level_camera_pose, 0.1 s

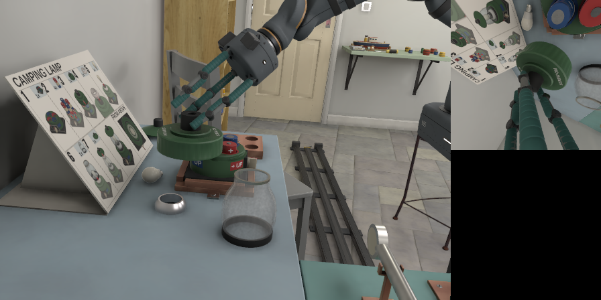R -59 219 805, -69 62 -36, 54 78 30, 46. Camera 406, 2 34 94, 100 -7 0
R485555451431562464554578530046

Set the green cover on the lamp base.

R486555453431562464554578531038
